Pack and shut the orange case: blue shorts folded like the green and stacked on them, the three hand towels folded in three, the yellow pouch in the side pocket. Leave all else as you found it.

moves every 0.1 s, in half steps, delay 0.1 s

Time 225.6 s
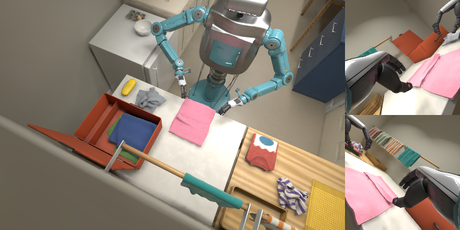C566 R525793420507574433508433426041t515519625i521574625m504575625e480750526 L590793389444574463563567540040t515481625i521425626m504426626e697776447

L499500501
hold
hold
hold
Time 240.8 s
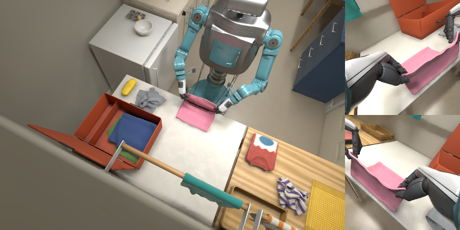C566 R530791414538592497476507403000t516538625i521551626m503549624e521783499 L579791391474593527560493580000t515463626i522448626m506450625e655782434

R480520465518500492500e472470460 L483520462518500492500e479472458
R480528462520500491500 L482528461518500489500e486466454
R482534461520500491500 L483534460518498489500e480466457
R483534462517500491500e487470458 L485534461520498491500
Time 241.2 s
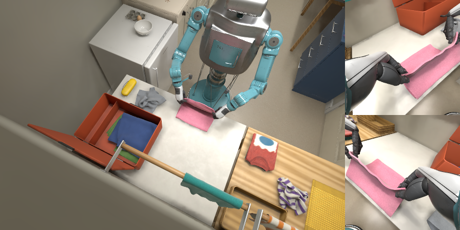C566 R526796407544589510477522405000t516538625i521550626m503549624e517777490 L575796383480590539559479578000t514463626i522448626m506450625e650776425

R483534471514500494500e482470469 L486534471515500492500e479474472
R487532479513502495500e486476476 L489532479511500494500e491476475
R491532483510502495500e496482477 L494532480510500495500e492478479
R494530483510500495500e495482479 L495530482510500495500e489480482
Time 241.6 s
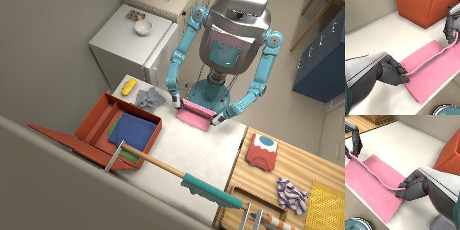C566 R524803402549585519478533408000t516538625i521550626m503549624e514772484 L573803378484586549557467575000t514463626i522449626m506450625e646770420

R494520489e494486486 L497520489e494486489
hold
hold
hold
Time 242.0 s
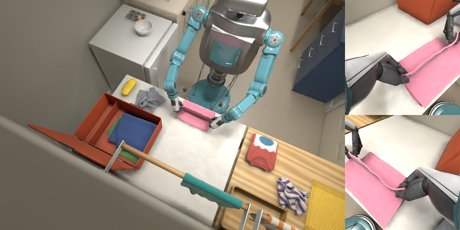C566 R523806400550584522479537409000t516538625i521550626m503549624e514770482 L572806376486584552557464574000t514463626i522449626m506450625e645769418

hold
hold
hold
hold
hold
